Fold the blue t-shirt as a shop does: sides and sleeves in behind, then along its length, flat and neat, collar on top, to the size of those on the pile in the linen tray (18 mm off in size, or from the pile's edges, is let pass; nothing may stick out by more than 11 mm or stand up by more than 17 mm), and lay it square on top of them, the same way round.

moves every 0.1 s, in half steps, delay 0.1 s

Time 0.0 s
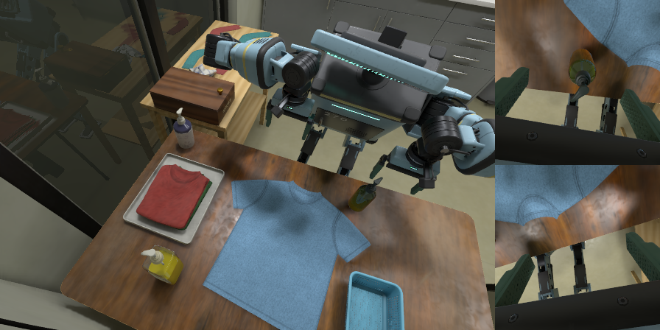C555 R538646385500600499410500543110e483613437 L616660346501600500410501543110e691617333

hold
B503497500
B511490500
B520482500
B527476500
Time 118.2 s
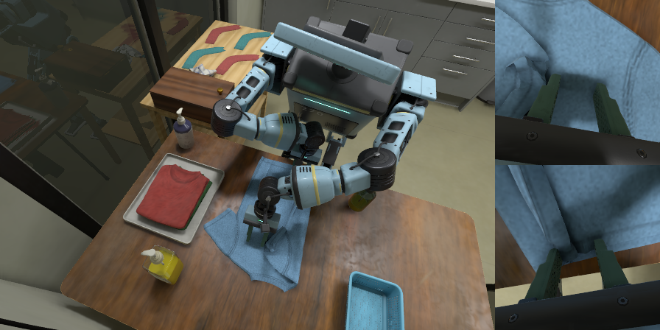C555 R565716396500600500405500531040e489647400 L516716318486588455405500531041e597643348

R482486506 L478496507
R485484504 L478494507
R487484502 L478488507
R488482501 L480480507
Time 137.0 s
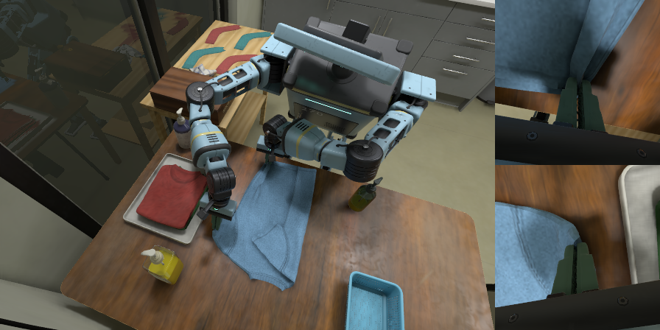C555 R482710329490594467405500531002e466647421 L532717404500600500405500531004e589643355

R521464492 L502492499
R526464491 L504492499
R532464489 L504490499
R538466487 L506490498
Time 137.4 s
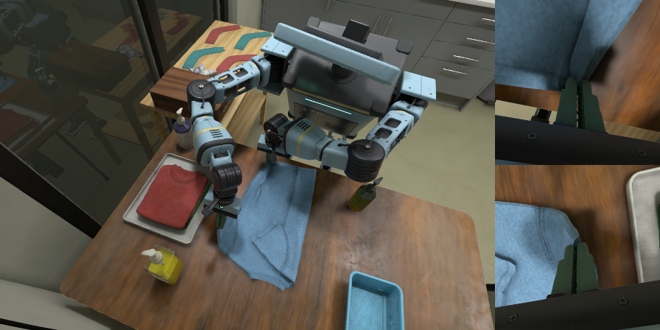C555 R487702327489594467405500531002e467644419 L533715404500600500405500531004e589642355

R544470485 L506492498
R547474483 L508494497
R553480481 L508494497
R556484481e532486469 L508494497
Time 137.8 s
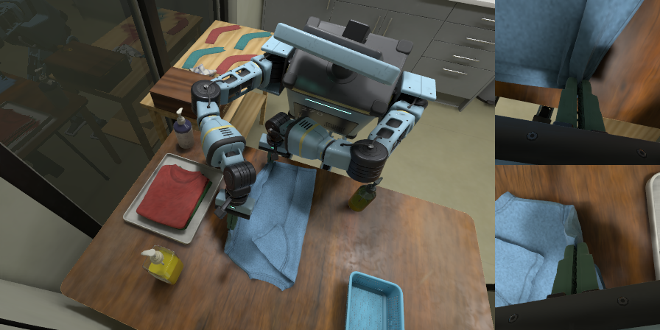C555 R497695324490594467405500531002e472640414 L534713403500600500405500531004e590641354

R557488480e535484469 L509496498
R557494480 L509498498
R559504482 L508500497
R556510481 L508500497
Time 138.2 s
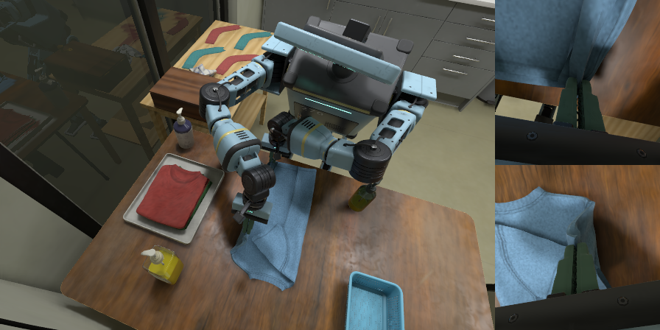C555 R510693319489594468405500531002e479638407 L536712403500600500405500531004e592640353

R553514481 L508500497
R551518482 L506500498
R545522484 L506502498
R539526489 L506504498
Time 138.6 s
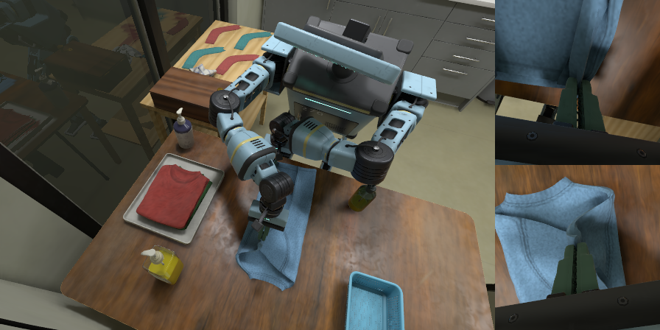C555 R522697315490594468405500531002e487639401 L538712402500600500405500531004e593640352

R534530489 L504504499
R530530490 L504504499
R524530492
R518530494 L502504499
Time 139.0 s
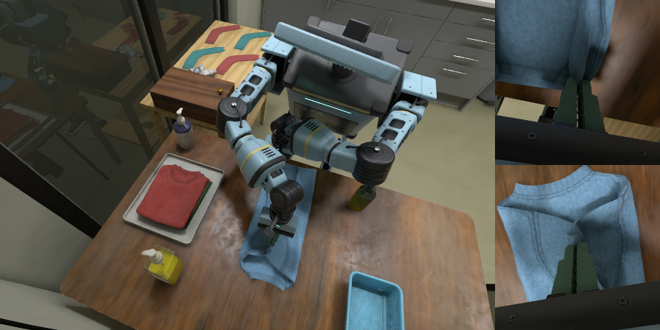C555 R529703313490594468405500531002e493643397 L539713402500600500405500531004e594640351

R512530496 L502504499
R508530497 L502504499
R506528498 L500504500
R503522498 L500504500
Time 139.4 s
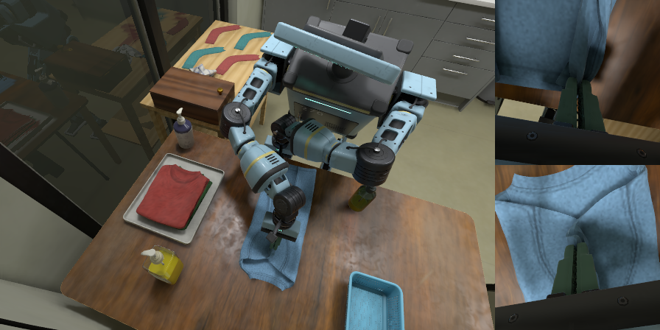C555 R532710312490594468405500531002e496647395 L539714402500600500405500531004e594641351

R500512500
hold
hold
R500500500
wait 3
R502504499 L500504500
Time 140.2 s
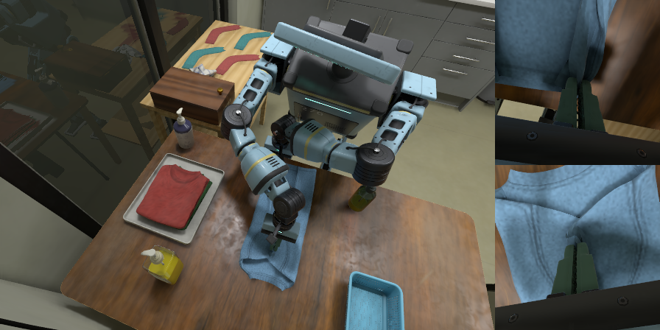C555 R532712312490594468405500531002e497648395 L539715402500600500405500531004e594641351

R502510499 L500506500
R502512499 L500506500
R502510499500500500512 L500506500500500500510
R506506498 L504504499
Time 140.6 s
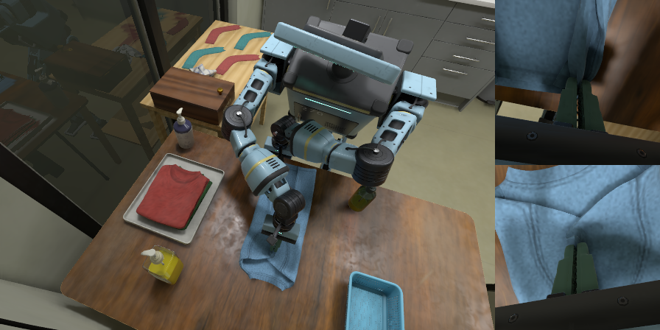C555 R532714312490594468405500531004e497649395 L539716402500600500405500531005e594642351

R512502496500500500515 L509502498500500500514
R514500495 L512500496
R514500495500500500514 L514500495500500500514
R514500495 L514500495e510492493
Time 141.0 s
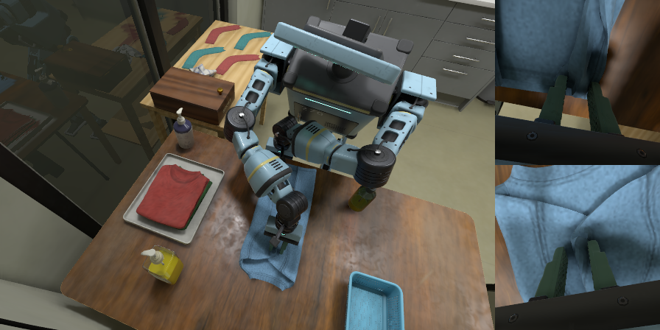C555 R535715311490594468405500531033e499650394 L541716401500600500405500531033e595642350

R516500495 L514500495
R521502495 L518502494
R524504492 L522504493
R524504492 L524504492
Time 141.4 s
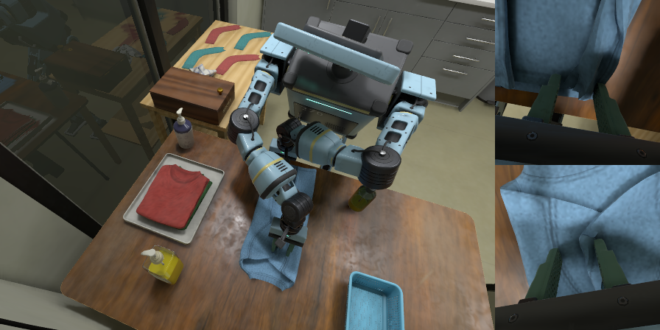C555 R539715310490594468405500531040e503650393 L545716400500600500405500531040e597641348

R526502491 L524502492
R527500490 L524502492
R528500491 L522502493
R527502493 L522500493
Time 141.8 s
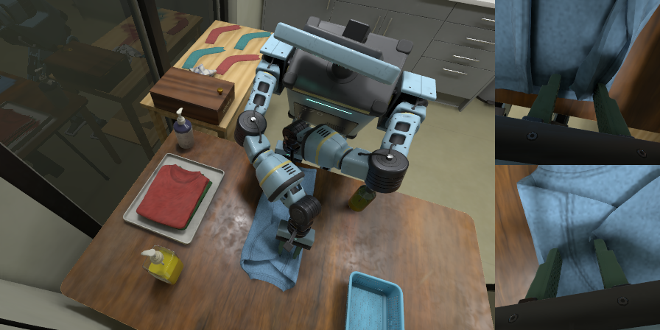C555 R545715308490594468405500531040e508651391 L550717398500600500405500531040e601641346

R526502491 L520498493
R526500491 L518492491
R521498492 L518484494
R520490493 L514480495e510480497
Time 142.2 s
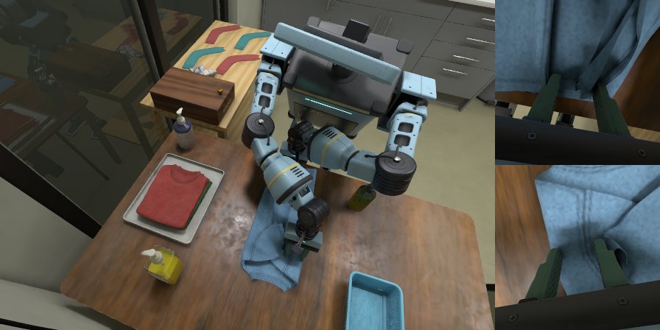C555 R550715306490594468405500531040e515652389 L554716397500600500405500531040e605640343

R520482493 L508480497
R512478493498500501500 L507478500
R505478496 L506478498
R500476497 L505478496
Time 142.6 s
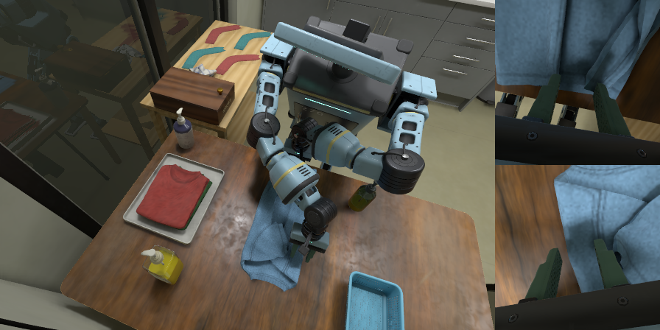C555 R554712305489594467405500531040e519650388 L556711396500600500405500531040e608636342

R498476497 L504478499
R495474496 L504476499
R494472495 L503474500
R492472493 L502474499
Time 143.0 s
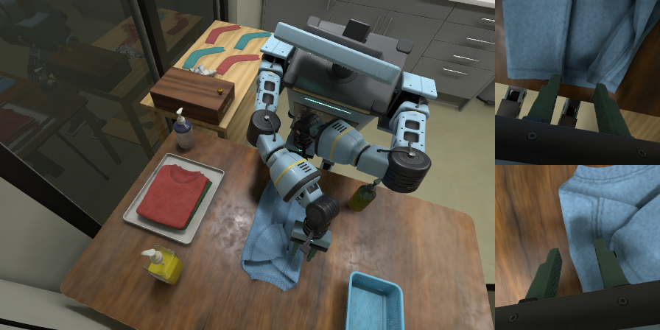C555 R553706304489594467405500531040e519647388 L557706396500600500405500531040e609634342

R492474493 L502476499
R496484495 L502486499
R499494498 L500496500
hold
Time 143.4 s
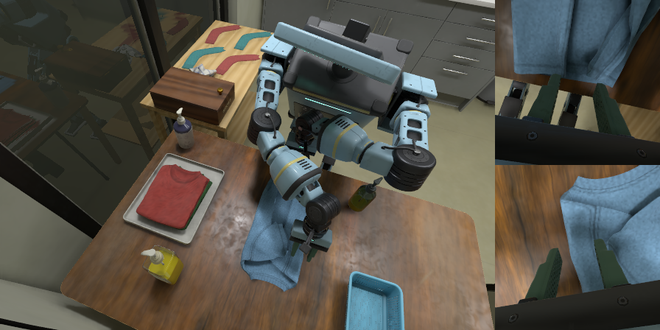C555 R552701303489594467405500531040e519645388 L558702396500600500405500531040e610631342

hold
R487496502 L490500503500502500460
R471490504 L479502505
R459484508 L473504507
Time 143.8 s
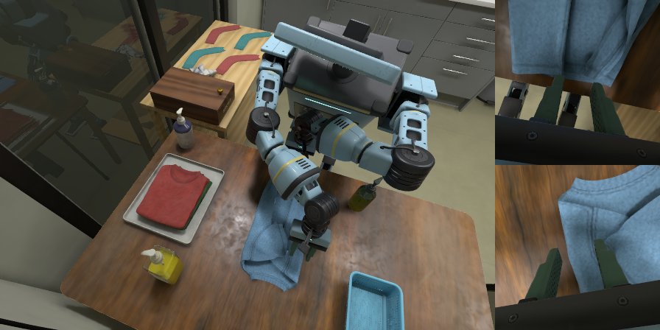C555 R550701303489594467405500531040e518645388 L556702396500600500405500532025e610631342

R453482510 L472506509
R448480511 L470508507
R445482513 L469512505
R441484514 L471514504e475502513
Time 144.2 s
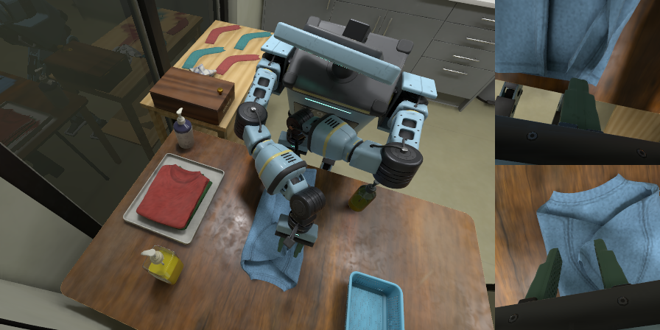C555 R539697305489594467405500531040e508642391 L550703398500600500405500532000e604633345

R437488516 L472516503
R436492518 L473520500
R436494518 L477524499
R439498518 L484528499
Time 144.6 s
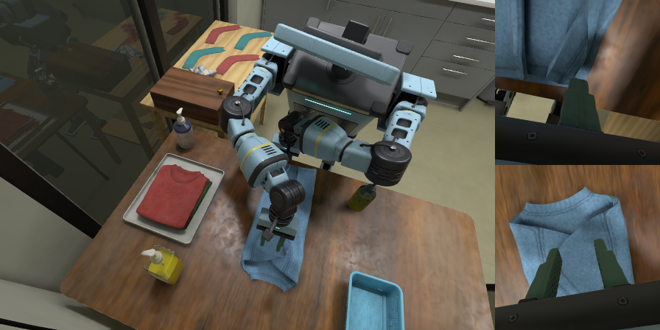C555 R525694309489594467405500531040e497640395 L544707398500600500405500532000e600634347

R441500518 L489530498
R446502518 L496528498
R450502517 L500526500
R460500513 L500524500
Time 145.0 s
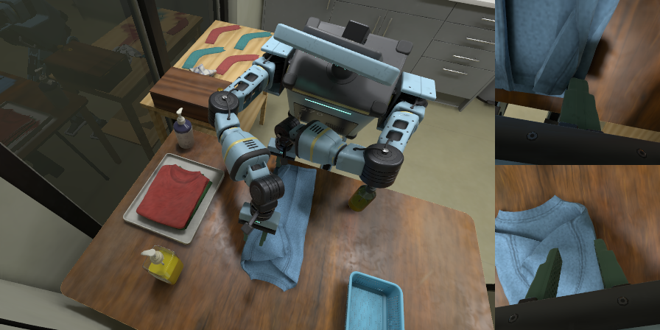C555 R512694313489594467405500531040e487640401 L542713398500600500405500532000e597639348

R467500509 L500520500
R482500506 L500512500
hold
R500500500
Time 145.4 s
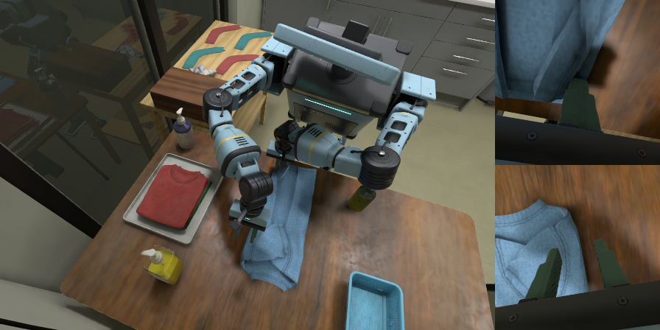C555 R507694315489594467405500531040e482641404 L542717398500600500405500532000e597641348

hold
hold
L500502500
hold
L500502500
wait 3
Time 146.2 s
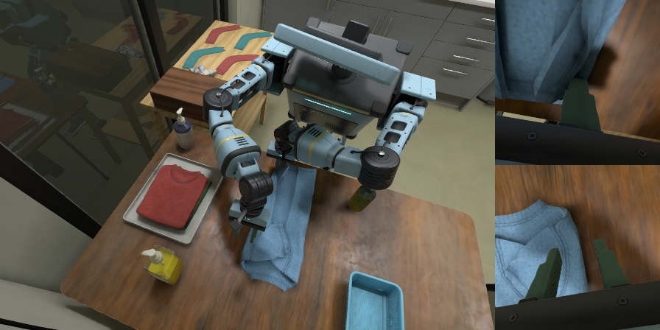C555 R507694315489594467405500531040e482641404 L542717398500600500405500532000e597641348

hold
L500502500
L502504499500498500513
L506502498
L512500496500500500518
L514500495
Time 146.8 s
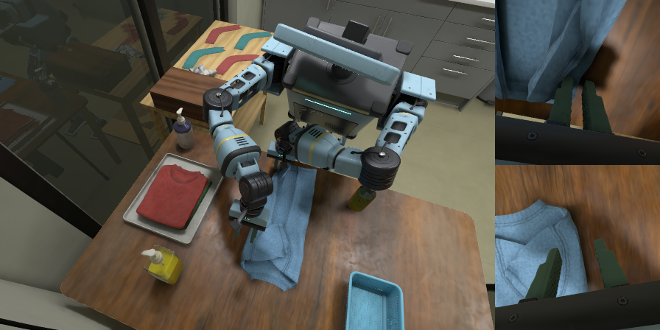C555 R507694315489594467405500531040e482641404 L543718398500600500405500531020e597642348

L514500495500500500512
L512500496
L512502496500500500511
L514502495
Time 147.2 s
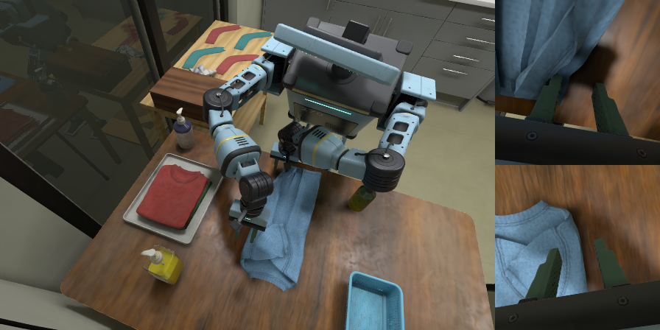C555 R507694315489594467405500531040e482641404 L546718397500600500405500531044e600641347

L514500495500500500513
L512500496
L512500496500500500512
L514500495e509492496
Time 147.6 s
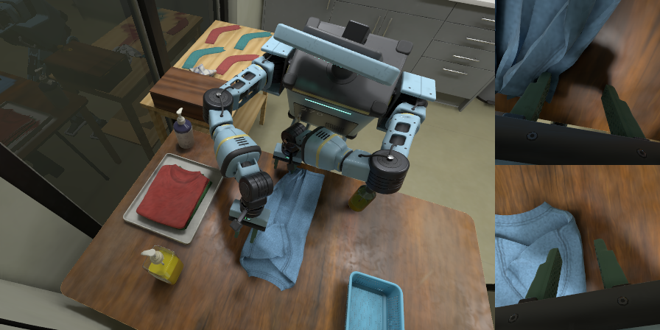C555 R507694315489594467405500531040e482641404 L548718396500600500405500531068e602641345

L512500496
L508500497
L502498499
L500484500
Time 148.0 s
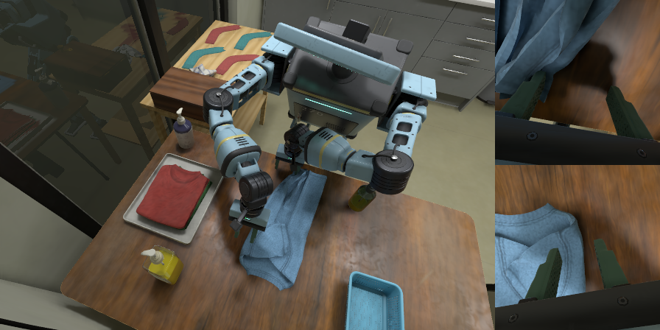C555 R507694315489594467405500531040e482640404 L551718395500600500405500531074e604640344

L499468498
L499454496
L499448496
L498450497
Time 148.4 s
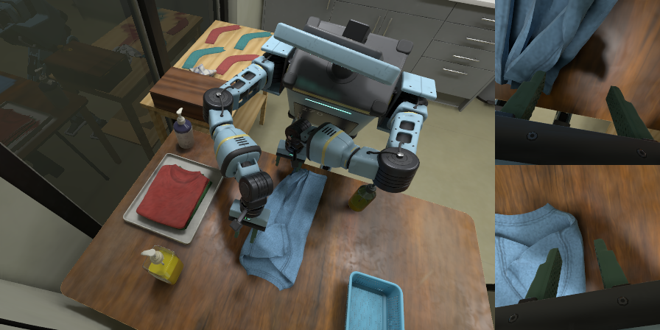C555 R507694315489594467405500531040e482640404 L550710395500600500405499531074e605637344

L498460497
L499478498
hold
hold
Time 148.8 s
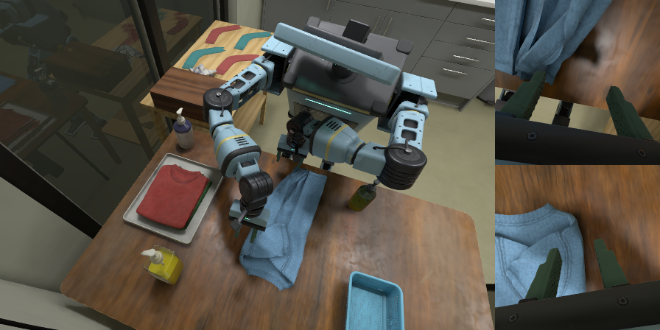C555 R507694315489594467405500531040e482640404 L550703394500600500405500531074e606632344

hold
Re501486502 L500500500
Re506468498
Re509458498
R501500502502500499500e509462498
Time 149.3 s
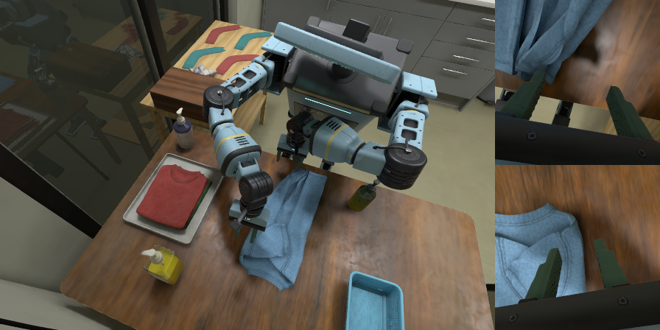C555 R507694315489594467405500531040e483637404 L550703394500600500405500531074e606632344

Re511464502
Re514462499 Le497496500
Re518462497
Re518466497
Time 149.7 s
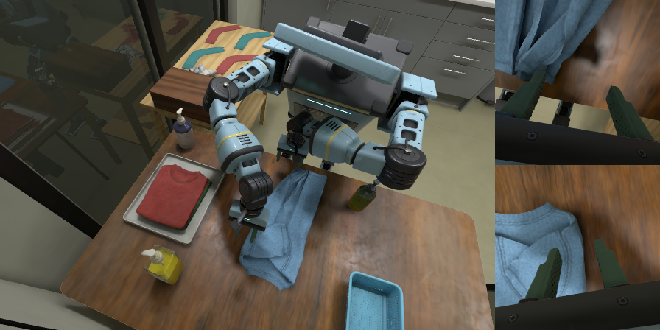C555 R507694315489594468405500531040e485629404 L550703394500600500405500531074e606632344

hold
hold
hold
hold
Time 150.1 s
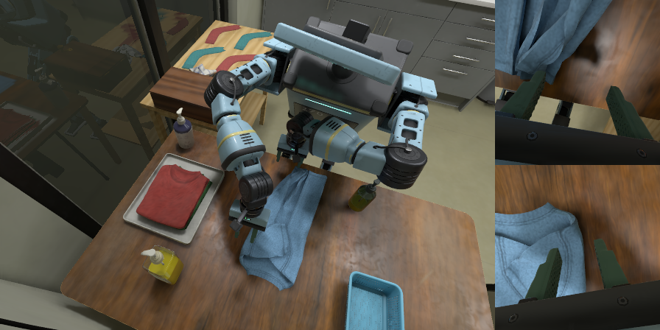C555 R507694315489594468405500531040e487624404 L550703394500600500405500531074e606632344

hold
Le496476508
Le495448516
Le494444519
Le496458515
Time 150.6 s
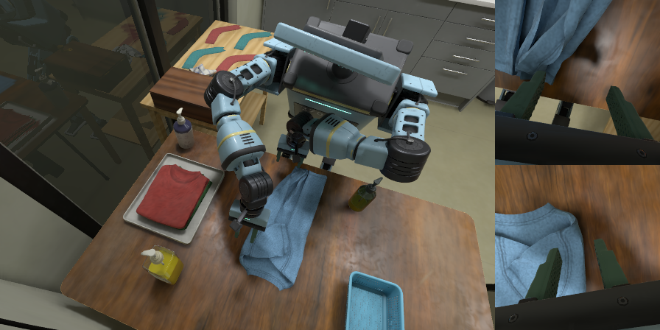C555 R507694315489594468405500531040e487624404 L550703394500600500405500531074e606626346

hold
hold
hold
L500500500
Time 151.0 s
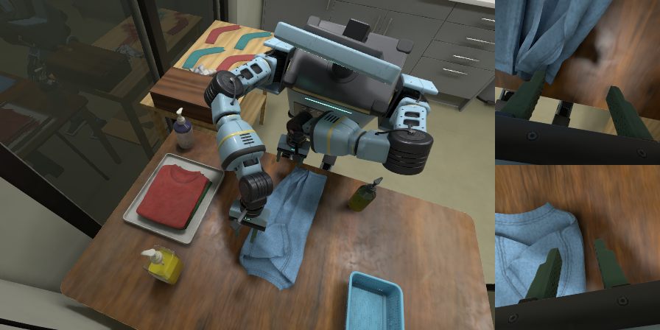C555 R507694315489594468405500531040e487624404 L550703394500600500405500531074e605621347

hold
L500500500500500500497
R498500507500504497500 L502500499500506500497
R494500515502508496500 L505498496500512500500
R493500520502512493500 L508496494498514501500
R494500522504514492497 L508496494498516501495
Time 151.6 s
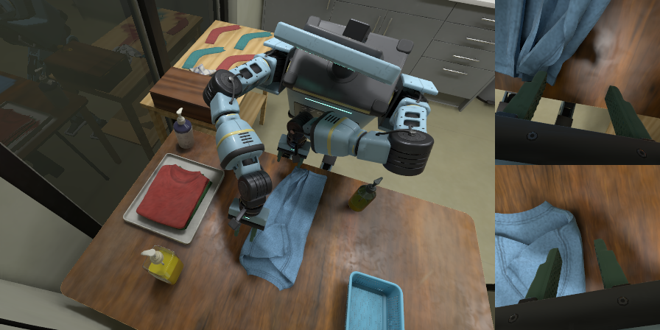C555 R506694316490594469406501534040e486624405 L550703394500600500407500536071e606621347

R495500524506514491500 L510496493500518500500
R495500524506514491500 L511498494500520500497e512492496
R496500528506514491500 L512498493498520501500e512494496
R497500530504516489497 L512496493498522501496e514496495
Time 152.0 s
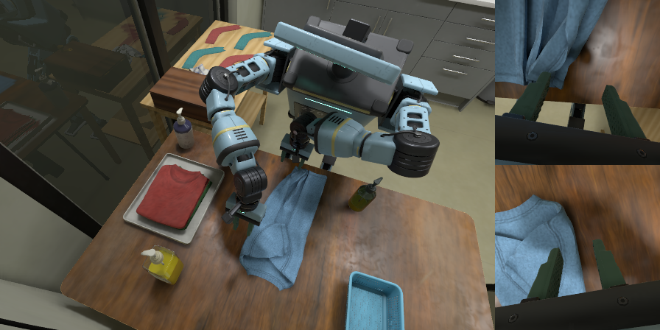C555 R505694321493596473410506544037e483623407 L553702392499600500412499548063e608620346

R498502531504518489500 L514498492500524500500e517502490
R501504532506518488500 L516498491500526500496e519504489
R502502533506518488500 L516498491498526501500e518500491
R505502536506520488497 L516498491498526501495
